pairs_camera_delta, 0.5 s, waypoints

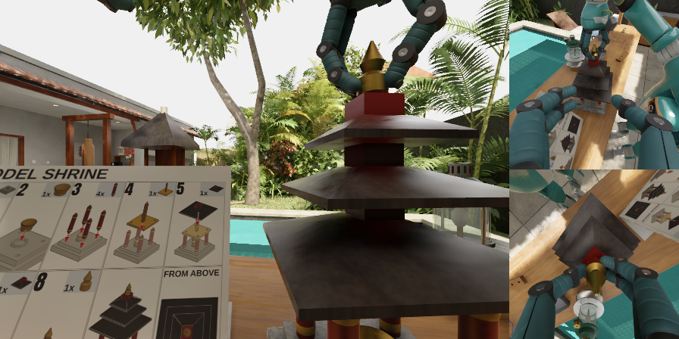R 123 -94 235, 0 100 -2, -72 1 69, 19, tips 0 -18 144, 12 17 145, -12 20 146. L -115 -171 181, 83 53 19, 22 0 -98, 50, tips 0 34 145, 12 -33 147, -12 -33 147. Base. Head -18 0. Camera 1109, 0 -100 0

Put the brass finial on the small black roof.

R: position x=+0 y=+2 z=+0 rotation rx=+0.3 ry=+24.2 rz=-0.1 grip=-14 thumb thumb_x=+0 thumb_y=+19 thumb_z=-9 index index_x=+0 index_y=-14 index_z=-5 middle middle_x=+0 middle_y=-18 middle_z=-7 | L: grip=+1 thumb thumb_x=+0 thumb_y=+0 thumb_z=+0 index index_x=+0 index_y=+0 index_z=+0 middle middle_x=+0 middle_y=+0 middle_z=+0 | base forward=+0 left=+0 turn_left=+0.0
